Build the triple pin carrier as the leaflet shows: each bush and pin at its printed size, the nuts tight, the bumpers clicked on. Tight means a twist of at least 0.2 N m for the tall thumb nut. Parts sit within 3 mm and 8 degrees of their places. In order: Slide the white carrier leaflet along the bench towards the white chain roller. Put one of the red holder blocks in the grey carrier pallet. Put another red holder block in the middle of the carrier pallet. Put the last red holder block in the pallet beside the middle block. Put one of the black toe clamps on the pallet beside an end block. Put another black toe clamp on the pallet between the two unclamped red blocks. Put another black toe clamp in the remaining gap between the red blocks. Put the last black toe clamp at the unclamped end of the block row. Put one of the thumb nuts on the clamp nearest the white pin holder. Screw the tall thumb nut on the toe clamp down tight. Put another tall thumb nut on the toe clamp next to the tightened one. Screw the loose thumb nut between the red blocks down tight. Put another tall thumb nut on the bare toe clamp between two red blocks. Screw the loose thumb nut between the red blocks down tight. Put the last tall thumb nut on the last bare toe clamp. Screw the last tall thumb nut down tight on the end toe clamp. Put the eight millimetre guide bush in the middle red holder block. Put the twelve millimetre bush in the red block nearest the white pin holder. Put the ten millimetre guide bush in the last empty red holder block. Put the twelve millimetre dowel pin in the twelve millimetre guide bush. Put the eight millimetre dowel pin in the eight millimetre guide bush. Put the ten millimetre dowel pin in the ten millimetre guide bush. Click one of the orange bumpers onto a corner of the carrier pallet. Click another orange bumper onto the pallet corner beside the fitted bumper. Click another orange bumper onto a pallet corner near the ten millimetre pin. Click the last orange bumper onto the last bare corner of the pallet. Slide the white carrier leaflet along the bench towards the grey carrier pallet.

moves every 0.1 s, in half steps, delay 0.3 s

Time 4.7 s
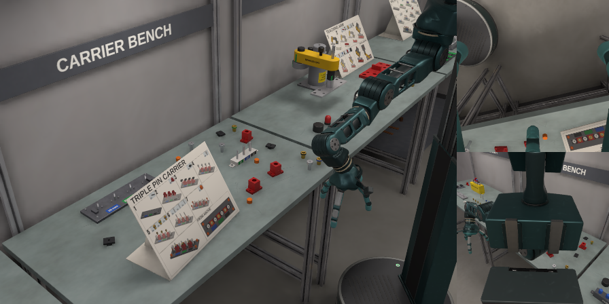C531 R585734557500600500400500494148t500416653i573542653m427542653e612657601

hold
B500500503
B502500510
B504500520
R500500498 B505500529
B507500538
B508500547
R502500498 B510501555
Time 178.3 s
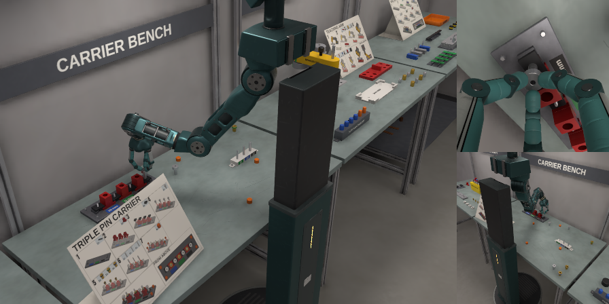C531 R411767669499600500473499404014t500485653i514508652m487508652e470720638

hold
R500504500500494500500m500500501
R499500501500456500500
R499494501501416499500
R501494501503398500500
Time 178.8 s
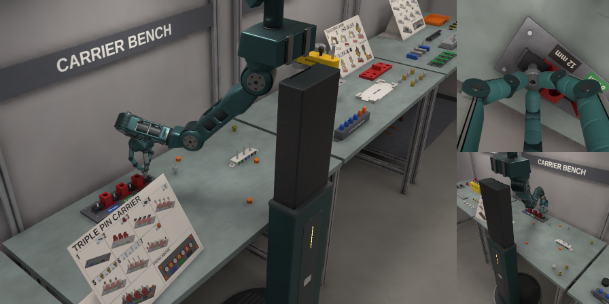C531 R411767669500600500447500415014t500485653i513508653m487508652e465716640

R503496500501394501500i499499499m500500499
R504500501500394500500
R501502501500394500500i500500499
R501506501501394501500
R500512500501410501500
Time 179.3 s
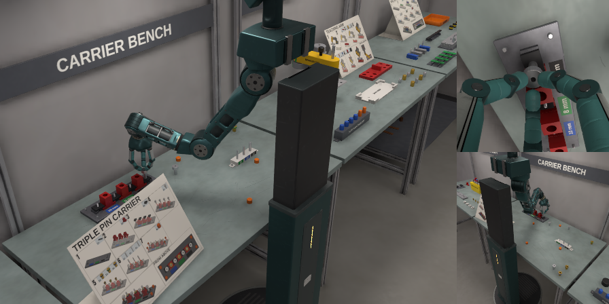C531 R410766669500600500518500402014t500485653i513508653m487508653e476724638

R501514501500486500500
R501516501500564500500i501501501
R500514500499600499500i503502502
R499514499499608499500i503502503
R499514499499610499500i504502503
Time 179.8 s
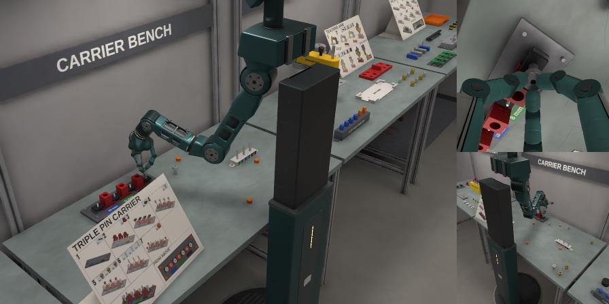C531 R411767669500600501578500438013t500485653i511506651m486508652e485729639

R499514499501610499500i504502504
R499510499501610499500i505503504m501500501
R497506500500596497500
R497500500500520497500i506504505
R497496500501438499500
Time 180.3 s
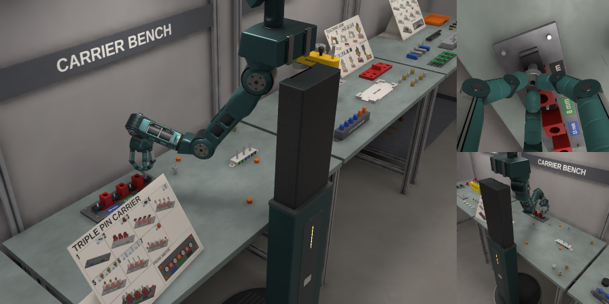C531 R411767669499600500492500400013t500485653i511506650m486508652e473722638

R501496499501402499500i506503504
R507500499501396499500i505503502m500500499
R507500501501394499500
R503500503501394501500i498499498
R500508503501394501500i496498497
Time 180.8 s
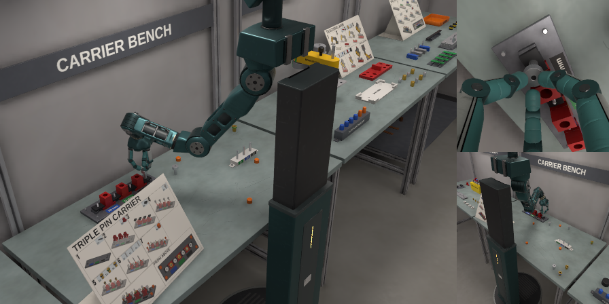C531 R410766669500600499498499400015t500485653i514508654m487508653e473722638

R499514501500410500500
R499512501500484500500
R503514500500564500500i498499499
R500514500500600500500m500500501
R500514500499610499500i498499500
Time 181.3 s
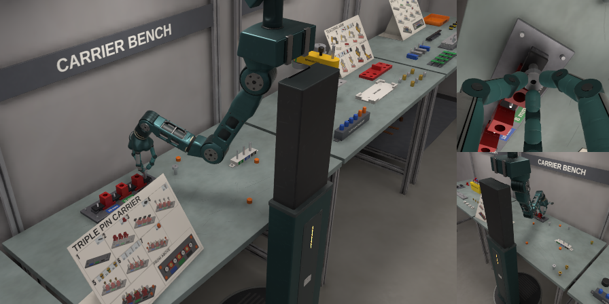C531 R411767669500600500581500442015t500485653i515509653m487508652e484729639

R500512500499610499500
R500512500500610497500i497498500
R500510500501610496500
R500504500501594496500m499501501
R500498500501520499500m499501501
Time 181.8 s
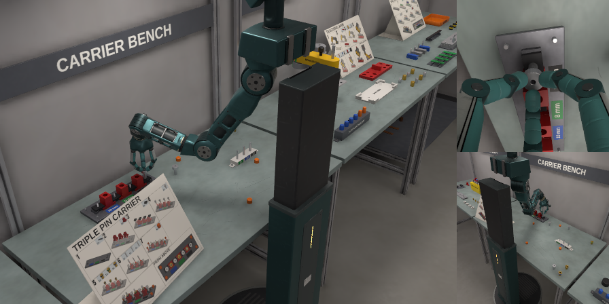C531 R411767669499600499503499400015t500484653i514508653m487507652e473722638

R500494500501440499500
R501494501501402499500
R503496503501396499500i498499499
R503498503500396500500
R501502501500394500500i500500499
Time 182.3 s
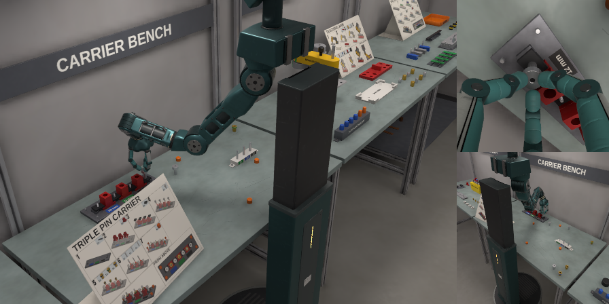C531 R410767669500600499478499403014t500484653i513508653m486508653e471720638

R501508501501394501500i501501500
R500512500501408501500
R500512500500484500500
R501516501500564500500
R500516500499602499500i503502502m501500499
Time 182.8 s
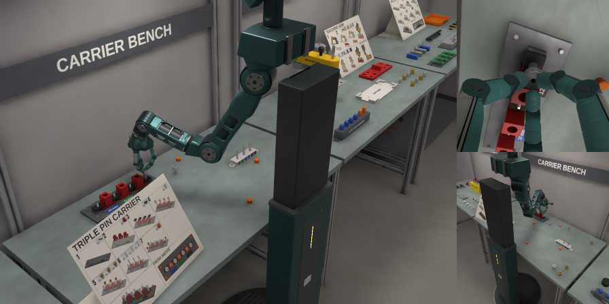C531 R411767669501600500571500429013t500485653i512507652m486508653e483728638

R499514499499610499500i504502503
R499514499500610500500i505503503
R499514499501608499500
R499510499500610497500i505503504m501499500
R499506499500596497500i506503505
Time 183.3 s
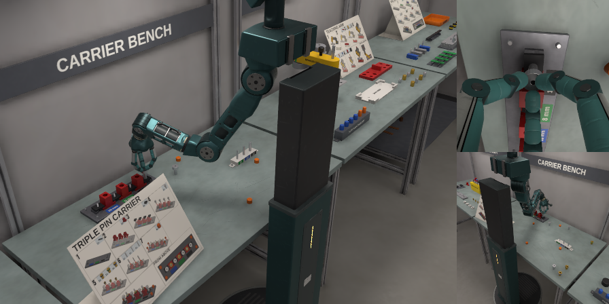C531 R411767669500600500532500405013t500485653i511506650m486508653e478726638

R499500499501520499500i507504505
R499496499501438499500
R503496497501402499500
R504498499501396499500i506503502
R504500501500394500500i502501500
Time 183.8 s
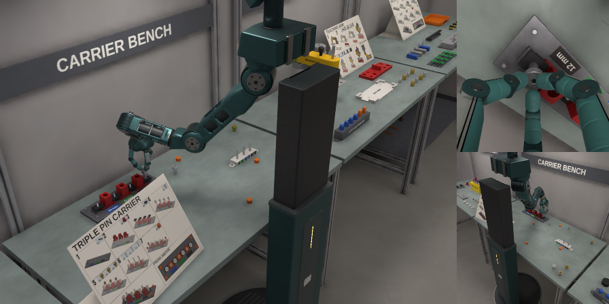C531 R410767669499600500461500408013t500485653i512507652m487507652e468718639

R503502503500394500500i497498498
R501508501501394501500
R499512501501408501500m499500500
R501512501500484500500i498499499
R501514501500566500500
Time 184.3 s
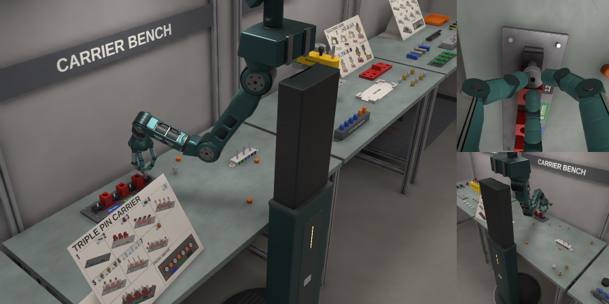C531 R411767669501600500563499422016t500485653i516509654m487507652e484728638

R500514500500600500500
R500514500499608499500m500500501
R500512500500610497500i498499500
R500512500500610497500
R500508500500610497500
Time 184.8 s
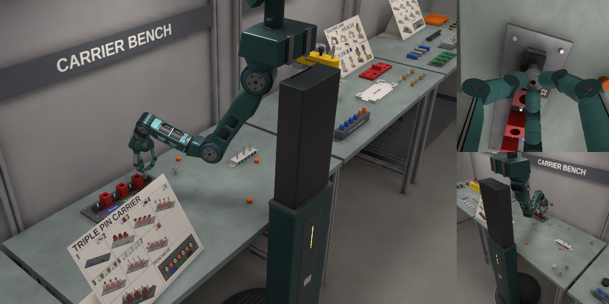C531 R411768669499600500551501414015t500485653i514508653m487508652e481727638

R500504500500596497500
R500498500503520497500i498499499
R500494500503438497500
R500494500501402499500i497498499
R503496500500396500500
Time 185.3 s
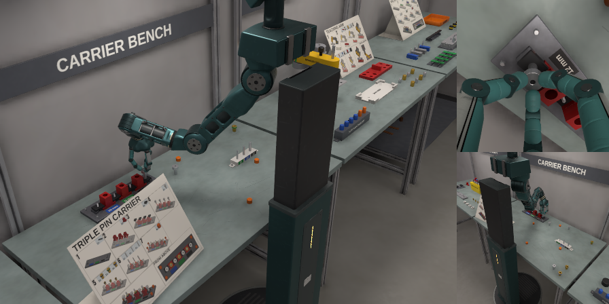C531 R411768669499600499457499410014t500484653i514508653m487507652e468718639

R504498501500394500500i498499499
R503500503501394501500i501501500
R500508503501394501500
R499512501500402500500
R500508500500440500500
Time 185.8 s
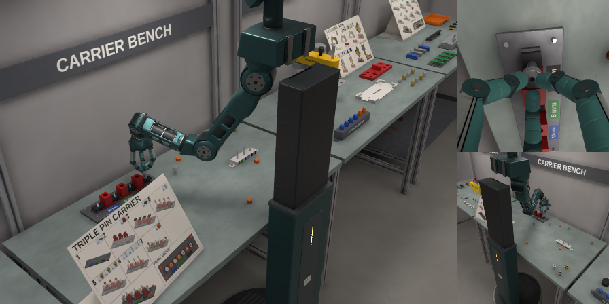C531 R411766668501600499537499407013t500485653i511507652m487508653e479726638

R501508501
R500508503500498500500i502501502
hold
R499508501499508499500i503502503
R501512501499546499500
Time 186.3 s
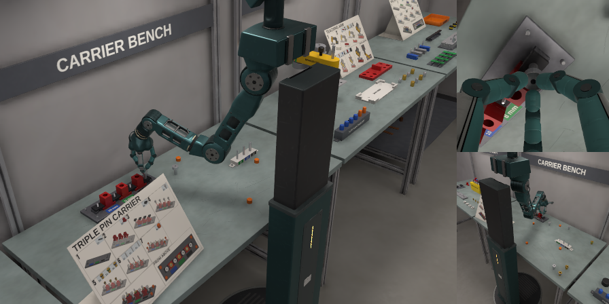C531 R411767669500600501587500451013t500485653i512507651m487508653e486729640

R501516501499586499500i504502503
R501516499499604499500i505503503
R500516497500608497500
R499516499500610497500i506503503m501500499
R499516499500610497500i506504504
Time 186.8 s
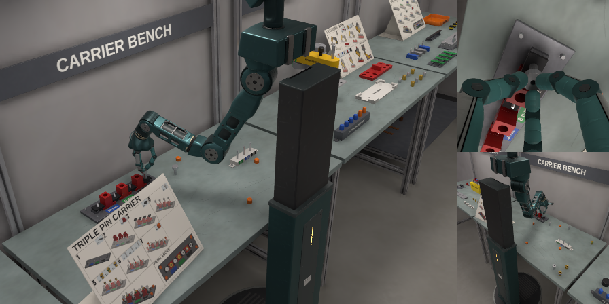C531 R411767669499600500559500419012t500485653i511506651m486508653e481727638

R499512499501610499500i507504504
R499506499501596499500
R499500499501520499500i508504505
R499496499500438497500
R503496497500402497500i507504504
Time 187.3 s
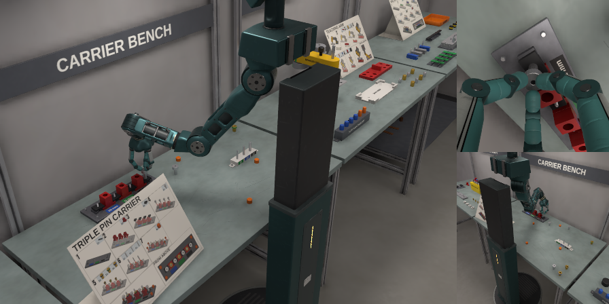C531 R411767669499600500472500404013t500485653i511506651m486508652e470720639

R504498499501396499500
R504498501501394501500i498499499
R503502503501394501500i495497497
R500508503500394500500
R499512501500410500500
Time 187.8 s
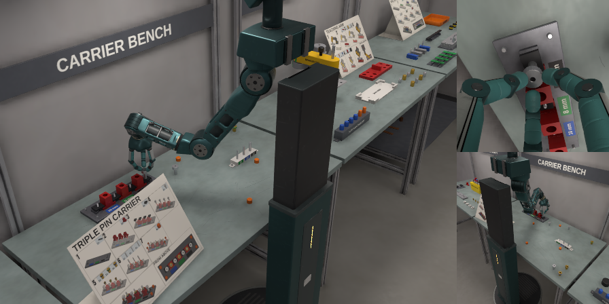C531 R410766668501600500527499404018t500485653i519511656m487508652e479726638

R500512500501486501500
R503514500499564501500
R501514499497600500500i499499500m500500501
R499514499500608497500
R499514499500610497500
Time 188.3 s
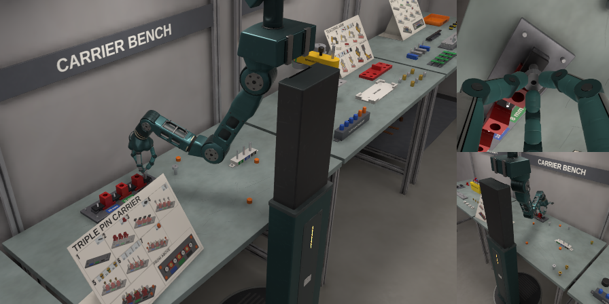C531 R411768669500600501578501438015t500485653i514508653m487508652e485729639

R499512499501610499500m500500501
R499510499501610499500
R499504499500596497500i498499500
R500498500500520497500
R500494500501440499500
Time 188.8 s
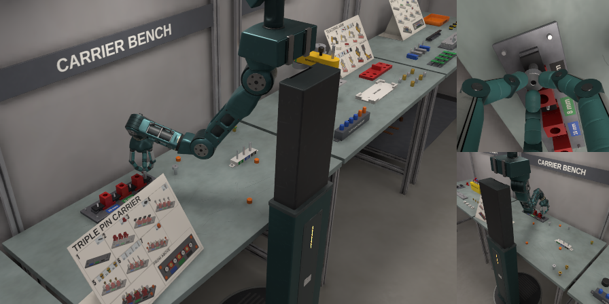C531 R411768669499600500493500400015t500485653i514508653m487508652e473722638

R501494499501402499500
R504496501501394499500i498499499
R503498503503394500500
R501500501501394501500i500500499
R501508501500394500500i501500500
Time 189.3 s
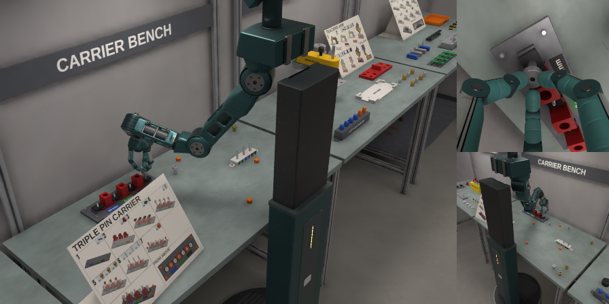C531 R410767668500600499508499400014t500484653i513507653m487508653e476724638

R500514503500410500500
R500512503500484500500
R501516501500564500500
R500516500500602500500i503502502
R499516499499610499500m501500499
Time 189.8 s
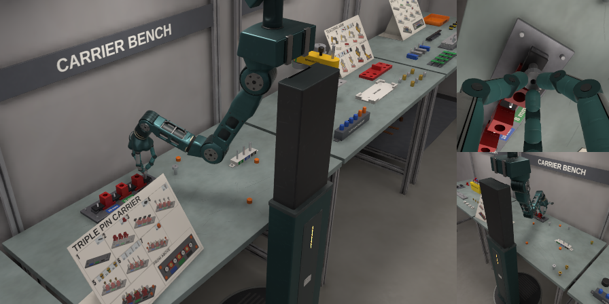C531 R410767669500600501581500441013t500485653i512507651m487508653e485729639

R499516499499610499500
R499514499500610497500i504502503
R499510499501610499500i504502504
R499504499501594499500i505503504m501499500
R499500499501520499500i505503504
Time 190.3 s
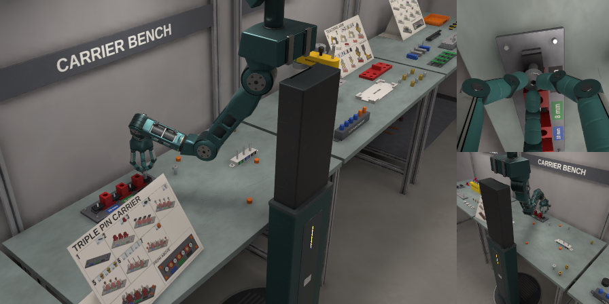C531 R411768669499600499512500401013t500485653i511507650m486508652e476724638

R499496499500440497500i506503504
R501496499501402499500
R506498500501394499500
R504498501500394500500i499500499
R501500501501394501500i497498498
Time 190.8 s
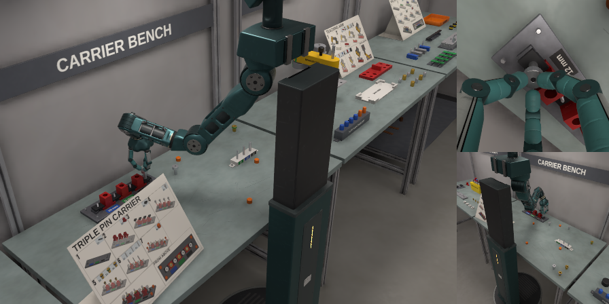C531 R410767669500600499477499403014t500485653i513508653m487507652e470720638

R500508503501394501500
R500514503500410500500
R501512501500486500500
R500514500500564500500
R500514500500600500500
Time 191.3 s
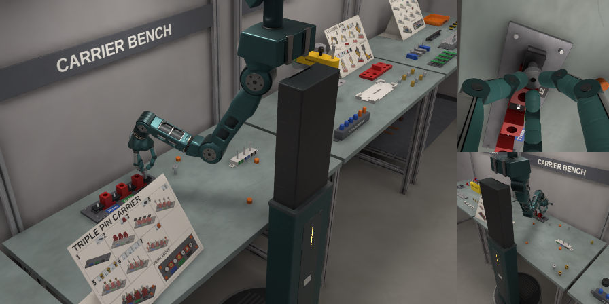C531 R411767669501600500571500429014t500485653i514508653m487507652e484728638

R499514499500608500500
R499514499499610499500
R499514499499610499500
R499510499500610497500m500500501
R499504499501596496500
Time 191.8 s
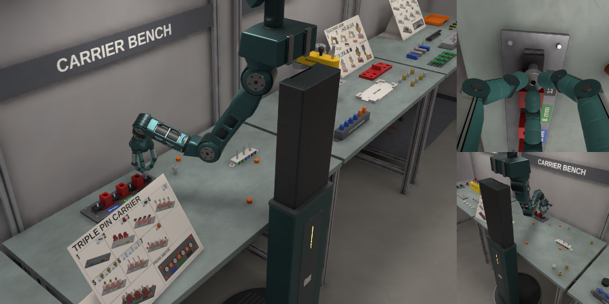C531 R411768669499600500523500403014t500485653i514508652m487508652e476724638

R499498499503520497500
R500494500501438499500
R503494500501402499500
R504496501501396499500
R504498501500396500500m500500499
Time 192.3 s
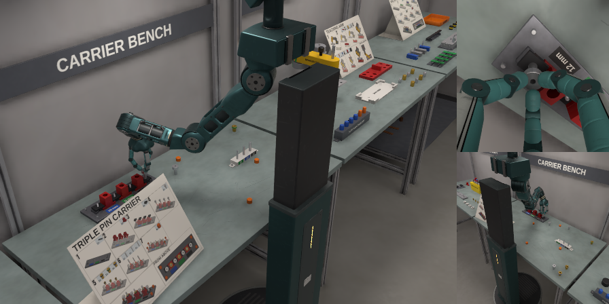C531 R410767669500600500469500405014t500485653i514508653m487508653e470720638

R501502501500394500500
R499508501500394500500
R499512501501410501500
R501512501500484503500
R501514501499564501500
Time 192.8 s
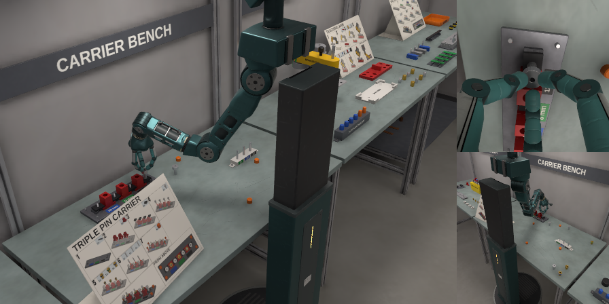C531 R411767669501600500563499422014t500485653i513508653m487508652e483728638

R500514500499600499500
R499514499499608499500
R499514499500610497500m501500501
R499512499501610499500
R499510499501610499500
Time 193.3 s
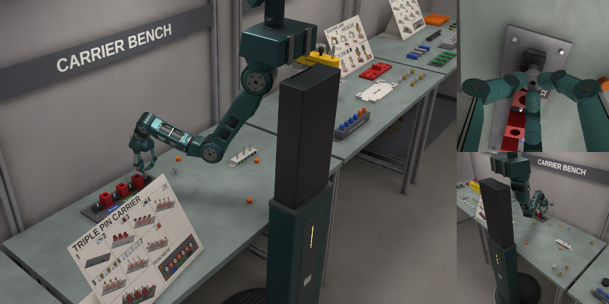C531 R411768669499600500551500414014t500485653i513507652m486508652e481727638

R499506499500602497500
R499506501500564497500
R499506501503524497500
hold
hold
